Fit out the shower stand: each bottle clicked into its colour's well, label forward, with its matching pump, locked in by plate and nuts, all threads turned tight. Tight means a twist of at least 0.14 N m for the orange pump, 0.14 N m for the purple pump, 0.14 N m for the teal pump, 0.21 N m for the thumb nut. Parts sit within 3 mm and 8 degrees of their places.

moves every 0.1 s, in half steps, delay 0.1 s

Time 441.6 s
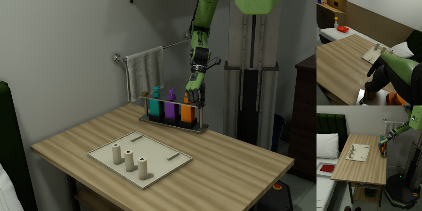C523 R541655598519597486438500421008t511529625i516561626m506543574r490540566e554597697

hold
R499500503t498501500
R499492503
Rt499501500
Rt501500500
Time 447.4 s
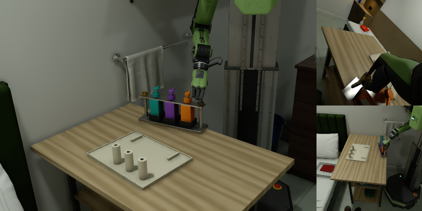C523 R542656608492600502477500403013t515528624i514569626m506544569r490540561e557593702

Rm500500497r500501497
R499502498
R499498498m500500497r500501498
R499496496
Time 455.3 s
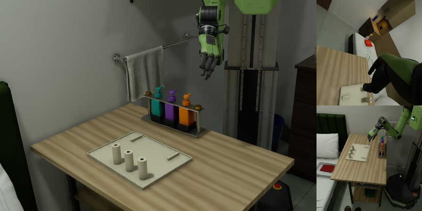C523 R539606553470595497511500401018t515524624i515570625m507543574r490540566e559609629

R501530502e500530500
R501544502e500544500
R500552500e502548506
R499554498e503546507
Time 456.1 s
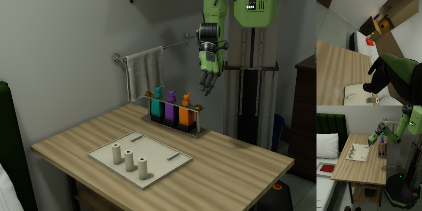C523 R539622554470595497511500401018t515524624i515570625m507543574r490540566e559624631

R500542500e499542498
R502540499e501542497
R502542499e499542498
R500536500e500542494
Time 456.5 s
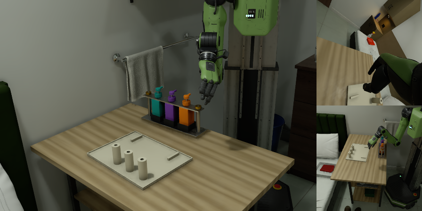C523 R539631553470595497511500401018t515524624i515570625m507543574r490540566e559633630

R500524500e496534491
hold
hold
hold
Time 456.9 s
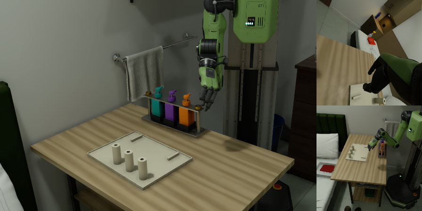C523 R539636553470595497511500401018t515524624i515570625m507543574r490540566e559640629

hold
hold
B500500498
R500500500 B500500492
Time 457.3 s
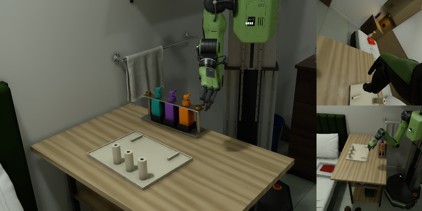C523 R539636553470595497511500401018t515524624i515570625m507543574r490540566e559639629

B500500481
B500500469
B500500458
R498500501 B500500448
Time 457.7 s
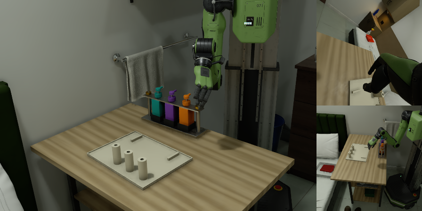C523 R532636558470595499505500400018t515524624i515570625m507543574r490540566e558639632

B500500440
R499500503 B500500432
B500500426
B500500422
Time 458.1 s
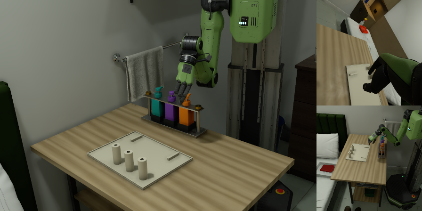C523 R516636574470595504487500401018t515524624i515570625m507543574r490540566e554639641

B500500418
B500500417
B500500416
B500500418
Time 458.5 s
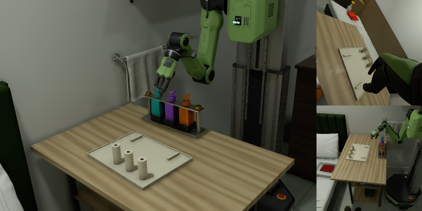C523 R500636598472595511464500407018t515524624i515570625m507543574r490540566e552640654

B500500422
B500500428
B500500434
B500500442
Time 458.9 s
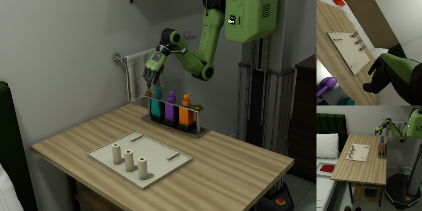C523 R490636624475595517445500417018t515524624i515570625m507543574r490540566e553640667

B500500451
R499500498 B500500461
B500500471
B500500483
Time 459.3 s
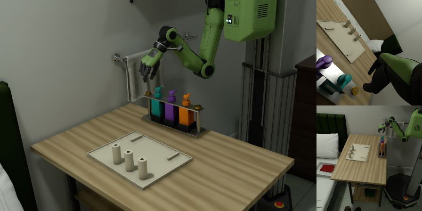C523 R486636640477595520434500425018t515524624i515570625m507543574r490540566e556640676

R499500498
hold
hold
hold
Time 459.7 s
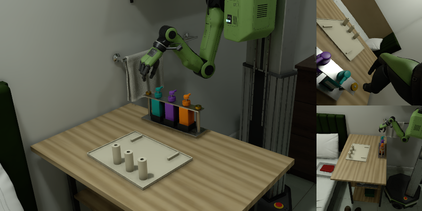C523 R486636642478595520432500426018t515524624i515570625m507543574r490540566e556639677

hold
R499516507500504500500
R497534514500508500500
R497556520500510500500
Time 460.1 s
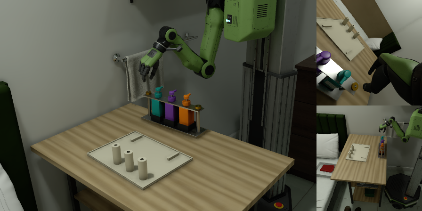C523 R486638643478595521431500427018t515524624i515570625m507543574r490540566e557640678

R498564522500510500500
R498560516
R499544507500502500500
R500524500
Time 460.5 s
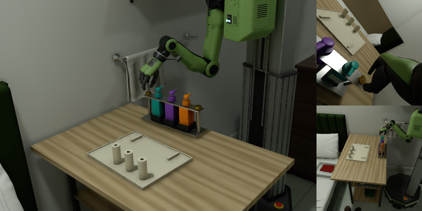C523 R485650647480596521428500431018t515524624i515570625m507543574r490540566e563641685

hold
hold
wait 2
R499508498
R501514497
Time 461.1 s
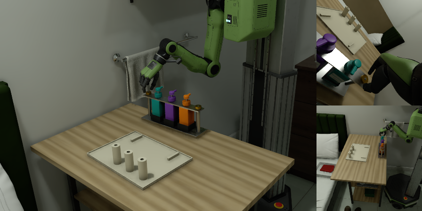C523 R485652647480596521428500431018t515524624i515570625m507543574r490540566e565642686

R502516499499502498500
R502512499
R500508500500500500500
hold
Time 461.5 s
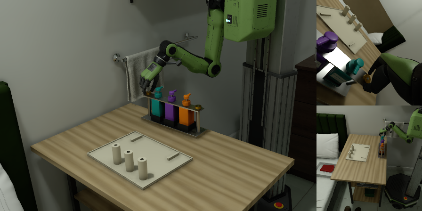C523 R485655647481596521427500431018t515524624i515570625m507543574r490540566e566642687

hold
hold
Rt500505500i500496500
hold
Rt500505500i500496500
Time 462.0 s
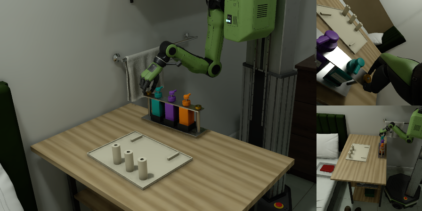C523 R485655647480596521427500431015t515526624i515568625m507543574r490540566e567642687

Rt500499500i500495500
Rt501505499i501496499
Rt501515496i502486496m500500498r500500497
Rt503526492i504478492m500500497
Rt503529489i504474490m500500497r500500497
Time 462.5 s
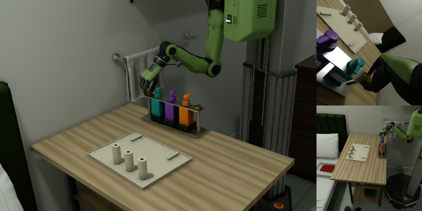C523 R485655647480596521427500431012t515527624i515565625m507544573r490540565e567642687

Rt504529489i505473489m500500497r500500497
Rt504530488i505472488m500500497r500500497
Rm500500497r500500497
Rm500500497r500500497
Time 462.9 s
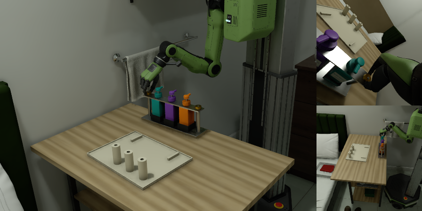C523 R485655647480596521427500431010t515529624i516565625m507544569r490540561e567642687

Rm500500497
R501500497496508495500t504530488i502471488m500500497r500501497
R499500498489520489500
R497500499483530485500i502472488m500501497
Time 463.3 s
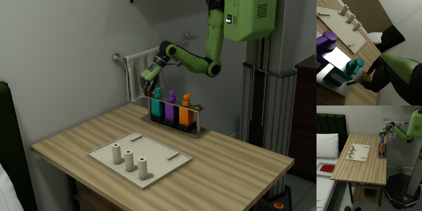C523 R486655647482597519425500434010t513529624i517564625m507544565r490541558e566642687

R496500501481534486500t508531488r500501499
R496500501482534488500
R496500501483532490500
R498500501486524493500t512531488r500501499
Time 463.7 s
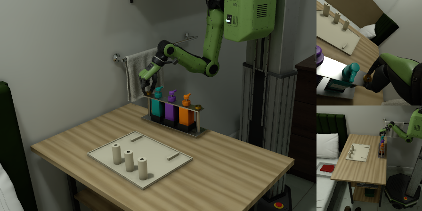C523 R485656647495599509412500453010t510529624i517564625m507545563r490542556e564641688

R500500500492514497500
hold
Rt515531488
hold
